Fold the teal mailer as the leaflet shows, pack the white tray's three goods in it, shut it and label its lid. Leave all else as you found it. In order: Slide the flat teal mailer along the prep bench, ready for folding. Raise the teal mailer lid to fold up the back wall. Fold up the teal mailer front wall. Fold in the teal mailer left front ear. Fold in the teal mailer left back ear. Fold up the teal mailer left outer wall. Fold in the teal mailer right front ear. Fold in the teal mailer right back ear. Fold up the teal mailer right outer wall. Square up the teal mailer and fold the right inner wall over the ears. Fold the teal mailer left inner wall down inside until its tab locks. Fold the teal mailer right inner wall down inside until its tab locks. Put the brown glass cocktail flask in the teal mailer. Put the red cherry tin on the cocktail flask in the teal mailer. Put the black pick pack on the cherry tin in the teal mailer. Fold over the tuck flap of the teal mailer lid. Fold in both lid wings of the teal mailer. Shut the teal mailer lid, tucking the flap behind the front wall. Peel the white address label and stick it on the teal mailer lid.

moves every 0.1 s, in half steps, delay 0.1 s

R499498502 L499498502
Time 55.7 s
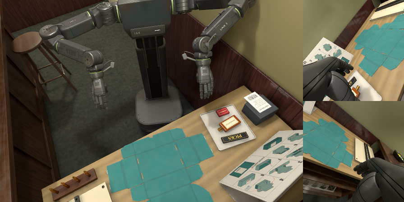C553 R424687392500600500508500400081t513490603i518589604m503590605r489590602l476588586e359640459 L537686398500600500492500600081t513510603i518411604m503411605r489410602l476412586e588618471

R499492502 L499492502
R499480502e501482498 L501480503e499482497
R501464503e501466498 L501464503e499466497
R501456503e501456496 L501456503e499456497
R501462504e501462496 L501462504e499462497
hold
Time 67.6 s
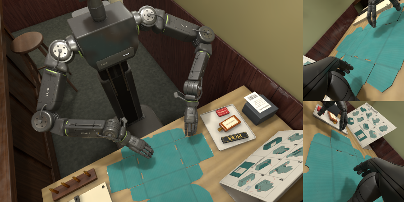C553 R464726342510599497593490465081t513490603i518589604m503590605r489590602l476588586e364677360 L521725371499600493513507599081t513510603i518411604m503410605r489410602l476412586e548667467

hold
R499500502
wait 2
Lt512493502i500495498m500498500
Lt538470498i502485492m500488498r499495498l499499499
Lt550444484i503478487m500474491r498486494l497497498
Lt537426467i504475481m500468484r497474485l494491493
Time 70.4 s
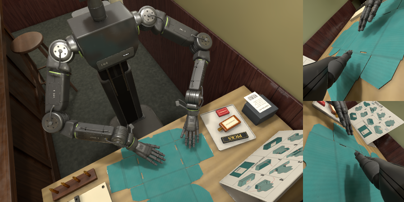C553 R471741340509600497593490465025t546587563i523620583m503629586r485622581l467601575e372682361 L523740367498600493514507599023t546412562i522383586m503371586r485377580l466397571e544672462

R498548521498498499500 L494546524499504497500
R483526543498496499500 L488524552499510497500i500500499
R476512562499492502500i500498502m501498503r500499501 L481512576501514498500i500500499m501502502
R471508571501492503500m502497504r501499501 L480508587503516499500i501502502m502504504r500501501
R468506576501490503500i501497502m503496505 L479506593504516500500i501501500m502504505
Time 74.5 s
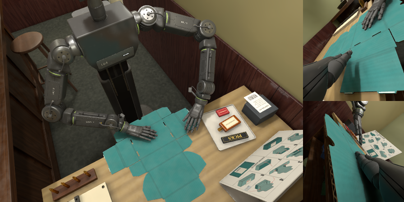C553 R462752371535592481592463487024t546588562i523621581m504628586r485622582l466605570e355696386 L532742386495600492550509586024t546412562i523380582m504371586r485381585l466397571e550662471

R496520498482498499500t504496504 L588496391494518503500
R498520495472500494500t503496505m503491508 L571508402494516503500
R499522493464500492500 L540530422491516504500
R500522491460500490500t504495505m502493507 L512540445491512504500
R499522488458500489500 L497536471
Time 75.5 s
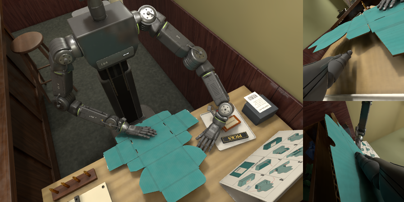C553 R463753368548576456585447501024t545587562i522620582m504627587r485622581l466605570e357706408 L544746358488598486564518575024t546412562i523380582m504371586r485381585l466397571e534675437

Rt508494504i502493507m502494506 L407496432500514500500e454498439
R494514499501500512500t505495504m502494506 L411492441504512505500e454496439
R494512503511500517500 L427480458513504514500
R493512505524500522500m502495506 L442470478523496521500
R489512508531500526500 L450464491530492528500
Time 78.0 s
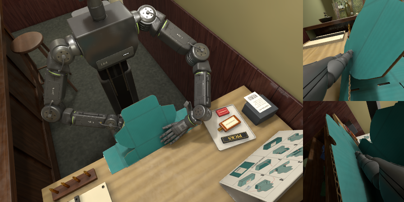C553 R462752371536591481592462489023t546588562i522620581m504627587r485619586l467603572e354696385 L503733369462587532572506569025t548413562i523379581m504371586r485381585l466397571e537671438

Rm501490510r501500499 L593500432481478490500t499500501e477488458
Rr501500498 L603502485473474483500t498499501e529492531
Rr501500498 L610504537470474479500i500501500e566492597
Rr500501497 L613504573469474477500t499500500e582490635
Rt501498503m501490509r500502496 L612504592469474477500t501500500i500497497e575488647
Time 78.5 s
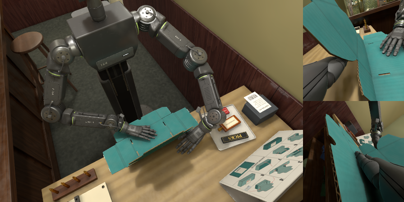C553 R462752371536591481592462489024t547588562i523620581m504628587r486619586l467603572e354696385 L520733358464592518562509578023t546412563i522382585m504371586r485380585l466397571e535669433

Rm501491509r500503495 L604502602472472476500
R496510500r500504494 L583502611475472475500
R496490500t501497503m501491508r500504493 L545498622479470475500i500500499
R499470493500494513500r500503495 L502494631485470478500i500500499
R504458480501484519500i500490510m501491508r500502497 L464490633492470482500
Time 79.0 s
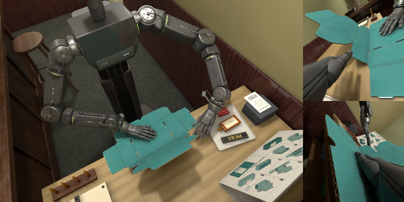C553 R462752371535592481592462489024t546587563i523619582m504627588r485621583l467603572e354696384 L540735377479598495549515586025t547413563i522380583m504371586r485380585l466397571e548666464

R505452469501474523500t500501499i500493507r500501499 L440488627494472485500i500501500
R507454463501470523500t499502498i499495505m500501500 L430488612497474489500i501497496
R507458463502468522500t500502498i500505495m499507494 L428490600496478491500
R508462464503468520500i500509491m499509491r500502498 L424492591497482494500
R510462465503468520500i500510490 L417496587496484495500
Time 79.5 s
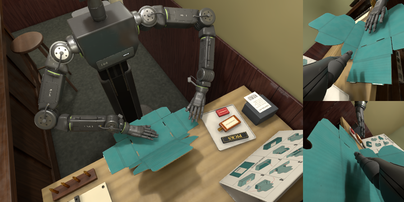C553 R463744366526595486597474503017t547587563i523610591m505622593r485622582l467603572e359683366 L532733401493599488533514594023t547413563i522382585m504371586r485380585l466397571e550653489

R510460465503468520500 L410500583496486498500i500501500
R511458463502464522500m500502498 L397504581496488500500i500498497
R511454458503464524500 L388508576494490499500
R511454451501464523500e603344440 L383512573494492499500
R510454448501468523500 L385512570493492501500
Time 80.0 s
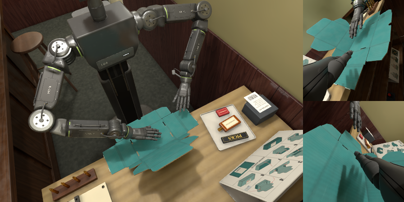C553 R465737360516598492596487526025t547587563i523620582m504629586r486623581l467603572e372660349 L515734417497599486524514596023t547413563i522383585m504371586r485380584l466397571e547651501

R508462461500476516500 L383514569492492502500e471540537
L381512570e466548538
L404508555495494502500
L440504536
R499498502500498500500
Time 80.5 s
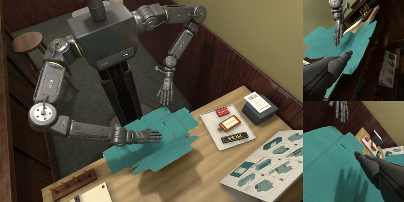C553 R466731353506600494592497540025t547587563i523620582m504629586r486623581l467603572e381647345 L493737430497598482519519596024t547413563i522382585m504371586r485380584l466397571e541658508

hold
hold
R499500502
hold
hold
L499500502
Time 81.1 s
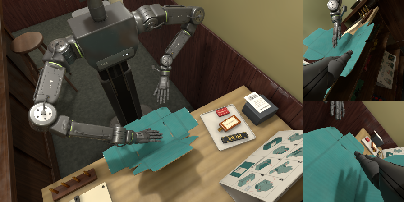C553 R467731353506600494591497541025t547587563i523620582m504629586r486623581l467603572e382647345 L490737432497598481518519596024t547413563i522382585m504371586r485380584l466397571e540659509

R498500504 L498502504
hold
hold
L499500502
R497500501
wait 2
Rt501499500
Rt517486506i498498502m500498502
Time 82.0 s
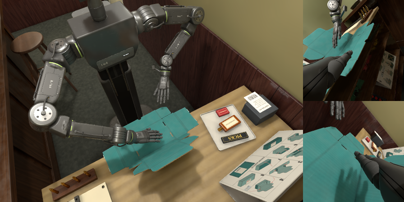C553 R467731353506600494591497541025t547587563i523620582m504629586r486623581l467603572e382647345 L490737432497598481518519596024t547413563i522382585m504371586r485380584l466397571e540659509

Rt525460519i497495505m500493504r501500500l501501500
Rt513430531i496491507m500489504r502495504l503502499
Rt478412530i496492506m500485503r503490506l506502499
Rt444416511m499491500r503492504l506501498
Rt452446499m499494500l505501499
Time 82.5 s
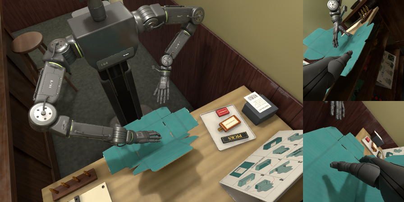C553 R466731353506600494591497541076t565526593i519612588m504617591r487618586l469604571e382647345 L490737432497598481518519596024t547413563i522382585m504371586r485380584l466397571e540659509

Rt468471490m500497500
Rt488489492m500498500r500498500
Rt495495495l501500500
Rt498498497
R497508501t499499499 L485506506500502500500
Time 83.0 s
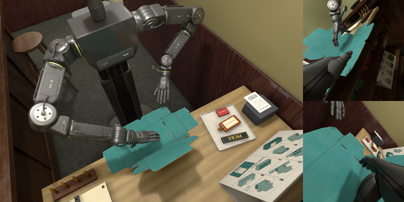C553 R466731353506600494591497541081t514469590i517611589m503610591r489611588l474605570e382647345 L490737432497598481518519596024t547413563i522382585m504371586r485380584l466397571e540659509

R496532495496498503500 L453522516497504501500
R494552490495496504500 L421538523496506500500
R492560489e521538507 L400552525495508502500
R493558492496498503500e516536509 L397558517492508502500
R495550497 L407566495492508502500
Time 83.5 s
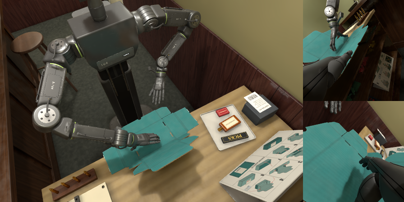C553 R466737352505600493591499542081t513469589i517611589m503611591r489611588l474605569e383651346 L481742434496598479521521595024t547413563i522382585m504371586r485380584l466397571e535667511

R496540498 L421566473492508502500
L440562452492508502500
R496514503 L454548439
R493512510 L472530426495506502500e483560443
R489512517i501499501m500498502 L484512428e498544440
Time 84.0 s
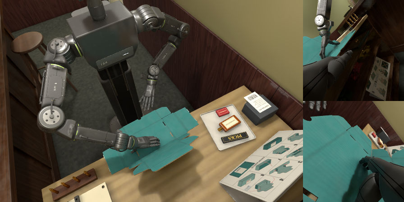C553 R465743351505600492591499542081t512468589i517611589m503612589r489611588l474605569e384655347 L466754429494596474525527593024t547413563i522382585m504371586r485380584l466397571e522684510

R486510522i501498501m501498503 L495504447e506526455
R483510523 L497498471500502500500e504512475
Ri502498502m504496504
R487510516t506500500i502498502
R492510511t507500500m505494504
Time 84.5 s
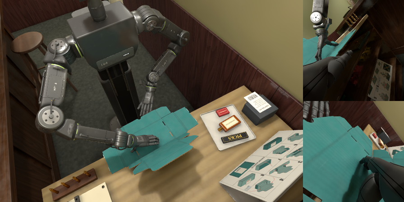C553 R464743354505600491591499542081t507469589i517611589m500614589r489611588l474605569e384653346 L464756420493596473527528592024t547413563i522382585m504371586r485380584l467397572e521690503

Rt508500500i502497502
Rt509500500m506493504
hold
Rt509500501m506492505 L500492496
L507470483
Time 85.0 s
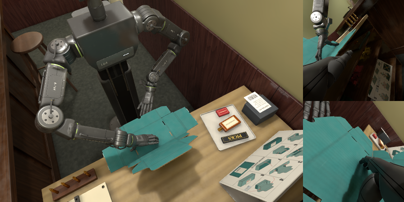C553 R464743354505600492591499542081t511469588i518610589m502613589r489611588l474605569e384653346 L464756420493596473527528592024t547413563i522382585m504371586r485380584l467398572e521690503

Rt508501501i502497502m505491505 L512448470
Rm505491505 L518430462504500500500l499499499
L520424459508500498500
Ri501498502m505491505 L522422455513500498500l498498498
Rt505501501 L527426451516502495500
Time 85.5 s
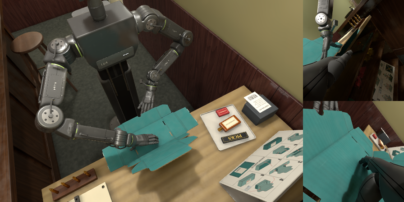C553 R464743355505600492591499542081t514468588i518610590m503612590r489611588l474605569e384653346 L467747415493596475527526593024t547413563i522382585m504371586r485380584l467398573e526688498

Rm505490505 L530434444516502495500
L534448437519502494500l498497497
Rt504501502 L537464431520502493500
L538482430520500493500r497496495l497497496
Rt503502502m503490506 L536498433520500493500r496495494l498497496
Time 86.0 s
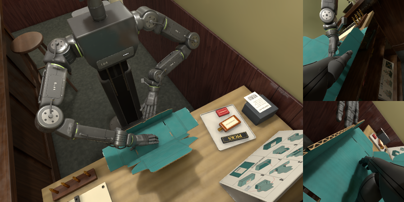C553 R464743355505600492591498542081t515468588i518610590m504612590r489611588l474605569e384654346 L473736405496599486528514595024t547413563i522382585m504371586r488382587l467397573e534685485

L531508442516500495500r495495493l500498498e511496433
Rt502502502 L521508461r495495493
Ri501499501 L511502492i500501500r494496494l501500500
Rm503490505 L501490532497498501500i500498497r494495493l501501501
Rt502502502 L499484570492498502500r493496492
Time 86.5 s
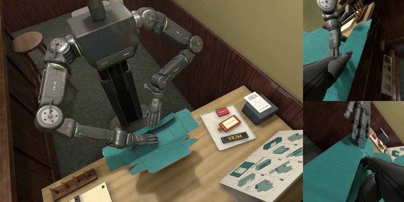C553 R464743355506600492591498542081t514468589i518609590m503611591r489611588l474605569e383654346 L478736396499600494529506595024t547413563i522382585m504371586r490380585l466395570e536685475

Ri500500501 L504488598489498503500r493497493l500501501
L514494612489498503500r494498494l500501501
Rt501502502 L529498618491500504500r496498495
Rt501502502i500499500 L546494616r498500498
Rt501502502 L564486612499502502500r499501500
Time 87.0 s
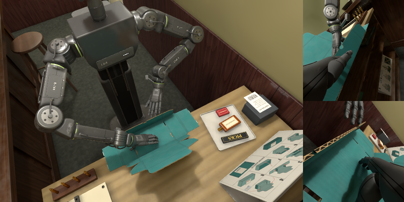C553 R464743355506600492591498542081t514468589i518610591m503611591r489611588l474605569e383653346 L480734412497599488528513595024t547413563i522382585m504371586r481375575l466397571e539677492

Ri500499499 L578478608r503502504
Rt501502502 L586472606503504499500r504502505
L578472592r504502505
Ri500501500 L552480564r502502504
Rt500502502m504491505 L527490535r501502503
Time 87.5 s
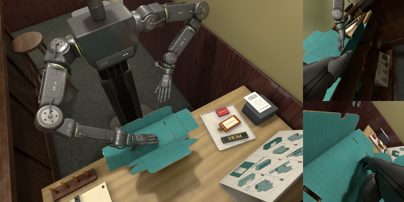C553 R464743355506600492591498542081t513468588i518609590m503611591r489611588l474605569e383654346 L494731433497599487529514595024t547413563i522382585m504371586r484377579l466397572e545648505

L509496514503502499500
Lr500500501
hold
Li500501500
Rt500503503 Li501498497
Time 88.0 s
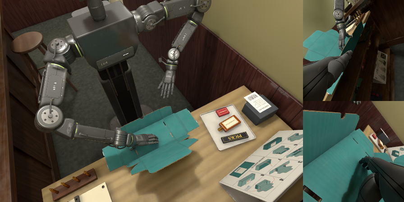C553 R464743355506600492591498541081t513469588i518610590m503611591r489611588l474605569e383653346 L498729437497599488530513594024t547413563i522382585m504371586r485378582l466397572e546640505

hold
Ri500499500
Rm505490506 Li500497496
L501500498
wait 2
L498498499
hold
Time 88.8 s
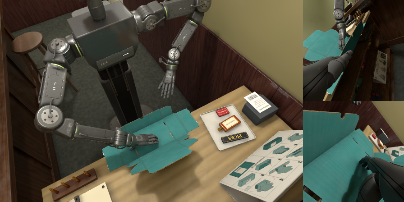C553 R464743355506600492591498541081t513469589i518610589m503611591r489611588l474605569e383653346 L498729437497599488530512595024t547413563i522382585m504371586r485378582l466397572e546640505

hold
Ri500501500
Lt506504502i499500500m500501501
Lt518523514i498508508m500507506r501503503l500500501
Lt515548530i497517514m499520515r502510510l502502503
Rm504490505 Lt492570538i497524516m499531516r504523517l505508509
Rt499503503 Lt453579530m499530513r503525516l509513513
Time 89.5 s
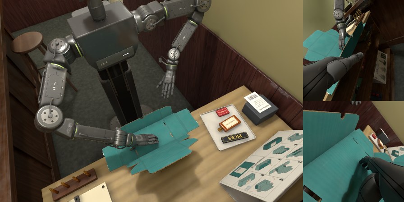C553 R464743355506600492591498541081t513469589i518611589m503611591r489611588l474605569e383653346 L498729437497599488530512595040t564441581i520393595m504383596r486384588l467398573e546640505

Li498513507m500519506r502521511l507510509
Lt465532502m500510502r501512504
Lt487513497l502502502
Lt494505498l502503502
R495516502 L504502488501494512500
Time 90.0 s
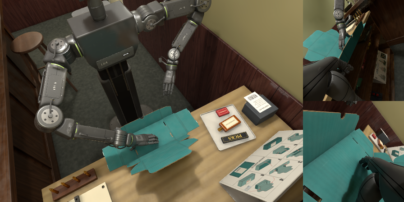C553 R464743355506600492591498541081t513469589i518611589m503611591r489611588l474605569e383653346 L498729437497599488530512595081t515510604i517412605m503410605r489410602l475410584e546640505

R495518502 L507504474502486526500l501502501
L512506461502480538500
L513506455502476542500
R493518505 L514506453501476544500l500501501
R492518507500496504500t499504504i500499501 L515506451501476544500
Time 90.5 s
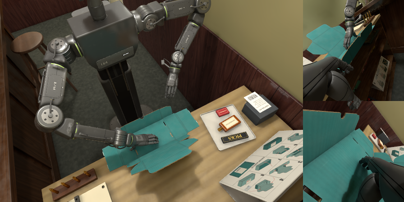C553 R464743355506600492591498541081t513468589i518611589m504611590r489611588l474605569e383654346 L499730432479597488518516597081t512511603i517412605m503410605r489410602l477412585e546643505

R490518510500494504500m504490506 L515508451500476546500
R489518512500492504500t500504504 L513508450500476546500l500499500
R488518514500492504500 L512508452503476545500
R487518516500490504500m507490506 L513508455503474545500
R488518514 L514508453501474544500
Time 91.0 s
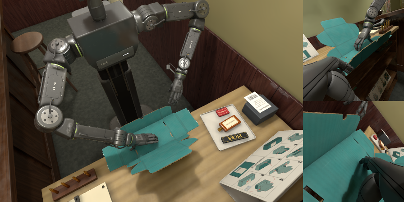C553 R463743355506600492590498543081t511469589i517611590m501611590r489611588l474605569e383654346 L501731422453587484497517599081t512511603i517412605m503410605r489410602l477413586e545651505

Ri500498500 L513508455501474544500e475564509
Rt504504504m508489507 L513508455501476544500e472568505
Rm509489507 L513508455501476544500e472566501
Rt505503504i501499501 L511510454502476547500e473564495
Rt506503504 L511510454500474546500
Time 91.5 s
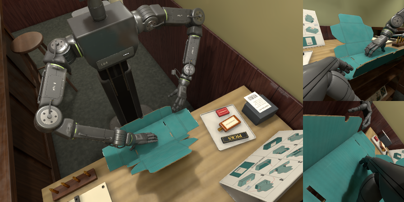C553 R463743356506599492589498545081t510469589i517609589m502611590r489611588l474605569e382654346 L504733413433570475476511596081t512511603i517412605m503410605r489410602l477413586e541663506

Rt507503503i501500501m508488506 L511510454501474544500
L510510456501476544500
Rt508503502 L507508465503482533500
Rt508503503 L504504480500488521500
hold
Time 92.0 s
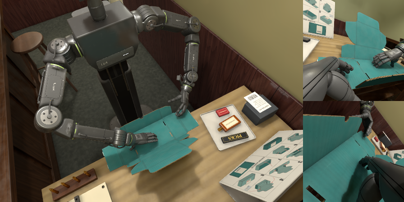C553 R463743356506599492589498545081t511469589i518609590m505611591r489611588l474605569e382654347 L505734404420549465460501592081t512511603i517412605m503410605r489410602l477413586e536674503

Rm504489506
Rt508504503i500501500
Rt509504503
Rm503488506 L498500499
L498500483
Rt509504504 L495500463500502500500
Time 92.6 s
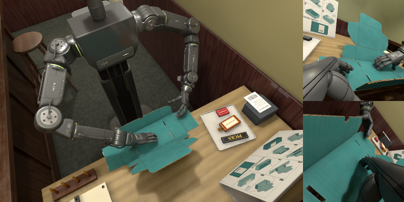C553 R463743356506600492589498546081t512469588i518611590m505611590r489611588l474605569e382654347 L506734403420547463458501591081t512511603i517412605m503410605r489410602l477413586e535675503

Rm503489507 L478500452500498500500
L459498450500494500500
Ri500499500 L466490445501492498500
Rm503489507 L489478437501494498500
L505474423
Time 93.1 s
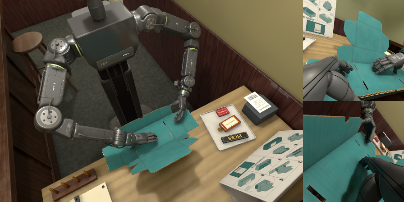C553 R463743357506600492589498546081t513469589i518610590m504611591r489611588l474605569e382654347 L501733394421547461456500590081t512511603i517412605m503410605r489410602l477413586e536678497

L507474415
Rm503488506 L487484415t501499501
L463496425
Rm502488506 L439502440
L424504455t502497501
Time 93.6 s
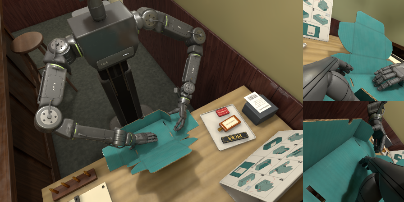C553 R463743357506600492589498546081t513468589i518610590m504611591r489611588l474605569e382654347 L499730379421547461456500590081t512512602i517412605m503410605r489410602l477413586e540678483

Rt507504503 L460502481500502500500
L516500509500506500500
Rt507505504 L572498530501508498500t502498501
L602498539502510496500e519468533
L610498528505510487500t499500500
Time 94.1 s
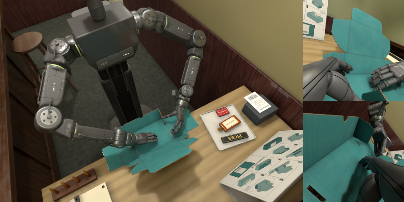C553 R463743357506600492589498546081t513468588i518610590m504611590r489611588l474605569e382654347 L499731378420547463458500591081t514509604i517412605m503410605r489410602l477413586e540679479

L610498512510508478500t499501500
L605496495513506468500t499502499
Rt506505504 L600496483515504463500
L583506461514504466500
L559520437510506473500
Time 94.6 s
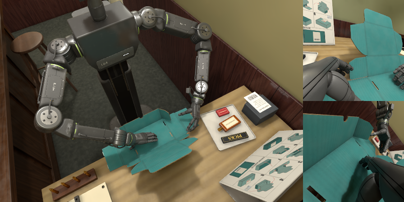C553 R463743357506600492589498546081t513468588i518610590m503611590r489611588l474605569e382654347 L520731379427562471463500593081t513511603i517412605m503410605r489410602l477413586e546669478

L506524426504510488500
L456518431499516502500
Ri501500500m502489507 L434502467496522512500
L442488510494526519500
L455476542494522524500
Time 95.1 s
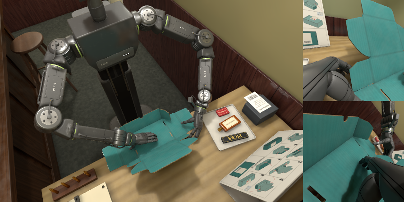C553 R463743357506600492589498546081t513468588i518610589m504611590r489611588l474605569e382654346 L518734368427565479472500596081t513511603i517412605m503410605r489410602l477413586e546669465

L461468556493514526500
L446476553493502526500i501499500
L431490544495492522500
Rt505505504i499500500 L416502525495484518500
L408508507497478514500
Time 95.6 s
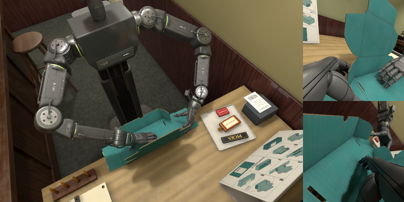C553 R463743357506600492589498546081t513468588i518610589m503611591r489611588l474605569e382654347 L508730377417552480477501597081t513511603i517409603m503410605r489410602l477413586e545672472

L402508483497474510500i501503501
L403506466499474506500
L423502465499480502500i501504501
Rm503489507 L452500474i501502501
L477500488500494500500t500499501i500500501
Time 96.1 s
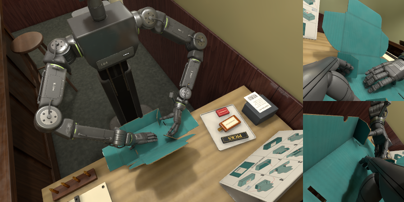C553 R463743357506600492589498546081t512469588i517610589m503611591r489611588l474605569e382655347 L491731374419547466462500592081t513511603i518412604m503411605r489410602l477413586e541679474

L491500495i500499500
Rm503488507 Lt500499500i499499500
hold
L500500500r500500501
L519498510500502500500
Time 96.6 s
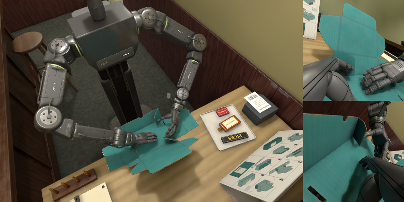C553 R463743357506600492589498546081t513469588i517610589m503611591r489611588l474605569e382654347 L490731373419547465460500592081t512510603i518412605m503411605r489410602l477413586e540680473

L544494524500506500500
L566492533500508500500r500499500
L576490541500510500500
L582488542500510500500
L581488544500510500500t500501500
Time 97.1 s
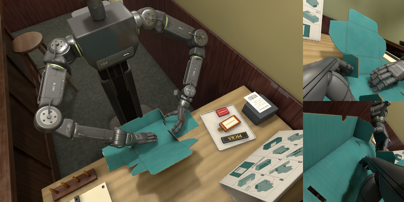C553 R463743357506600492589498546081t513469588i517610589m503611591r489611588l474605569e382654347 L499729378418547468464500593081t513510603i517412605m503411605r489410603l477413586e542677477

Rm503488506 L558494549493506492500
L529506556484500480500
L500514564475494471500
L487518566469490465500
Rt506505505 L482520567468488462500
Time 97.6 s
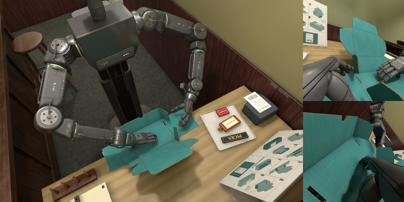C553 R463743357506600492589498546081t513469588i517610589m503611591r489611588l474605569e382654347 L508730388422552465466512593081t512511603i517412605m503411605r489410603l477413586e542674487

L482522567468486462500
L482522567468486462500
L482524567468486462500
L484524568468486462500
L484524568468486462500
